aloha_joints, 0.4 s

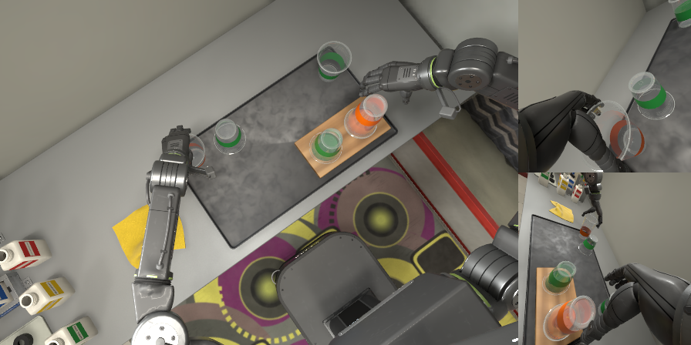R joints 129 75 -116 109 109 -61 -9, 484 -292 241, 0 0 -100, 75 66 0, 81, tips 12 -10 104, 18 88 104, 3 88 106, -11 88 102, -23 85 87. L joints 102 33 -110 75 92 -44 18, 665 143 137, 0 1 -100, -90 44 0, 81, tips 13 16 100, 18 -90 103, 3 -82 105, -10 -81 102, -23 -81 89. Torso joints 682. Base. Camera 388 95 1025, 14 -7 -99, -57 -82 -2
[1.779, 0.576, -1.924, 1.304, 1.609, -0.767, 0.315, 1.00, 0.013, 0.016, 0.100, 0.018, -0.090, 0.103, 0.003, -0.082, 0.105, -0.010, -0.081, 0.102, -0.023, -0.081, 0.089, 2.252, 1.305, -2.021, 1.910, 1.898, -1.072, -0.161, 1.00, 0.012, -0.010, 0.104, 0.018, 0.088, 0.104, 0.003, 0.088, 0.106, -0.011, 0.088, 0.102, -0.023, 0.085, 0.087, 0.682, 0.000, 0.000, 0.000]

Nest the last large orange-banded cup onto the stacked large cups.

[1.896, 0.580, -1.852, 1.278, 1.725, -0.908, 0.257, 1.00, 0.013, 0.015, 0.100, 0.018, -0.089, 0.104, 0.003, -0.080, 0.105, -0.010, -0.081, 0.102, -0.023, -0.082, 0.089, 2.228, 1.281, -1.991, 1.822, 2.077, -1.057, -0.057, 1.00, 0.013, -0.010, 0.103, 0.018, 0.088, 0.104, 0.003, 0.088, 0.106, -0.011, 0.088, 0.102, -0.024, 0.087, 0.086, 0.682, 0.000, 0.000, 0.000]
